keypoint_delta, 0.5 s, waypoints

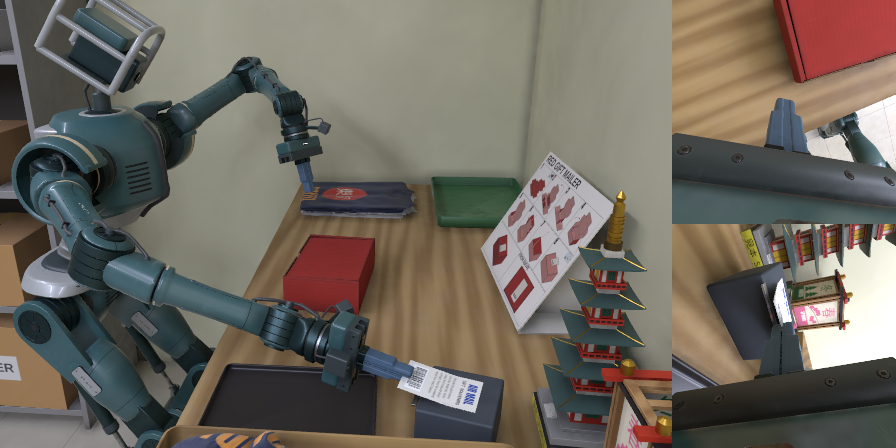R 98 528 774, 91 18 -37, 16 -98 -6, 0. L -71 436 1438, 23 95 -22, -65 -2 -76, 0. Base. Camera 617, 0 35 94, 100 1 0

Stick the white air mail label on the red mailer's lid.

R466452513500504502501504501 L500500500 B500500500
